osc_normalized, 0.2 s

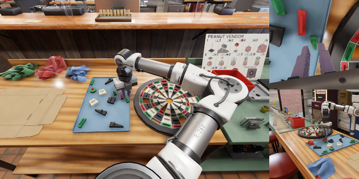R 695 -30 57, 1 0 -100, 27 -96 0, 18. Base. Camera 251 -12 526, 71 -10 -69, -14 -99 0

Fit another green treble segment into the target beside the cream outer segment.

[0.000, -0.004, -0.085, 0.002, 0.014, -0.001, 0.68, 0.000, 0.000, 0.000]
